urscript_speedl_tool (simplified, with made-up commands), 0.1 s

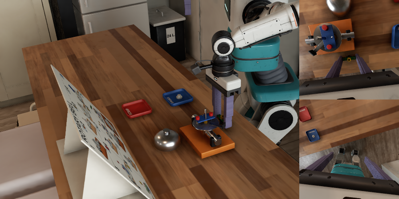R 112 450 1504, 0 100 0, 7 0 100, 128. L 171 678 1015, 0 100 0, -36 0 93, 53. Base. Camera 1616, -5 50 87, 100 9 0

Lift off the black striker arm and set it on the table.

right: speedl(in_tool([0.000, 0.000, 0.000, 0.00, 0.00, 0.00]), a=5)
right: rq_move(0)
left: speedl(in_tool([-0.001, 0.000, 0.018, 0.00, 0.00, 0.00]), a=5)
left: rq_move(161)
set_base([0.000, 0.000, 0.00])
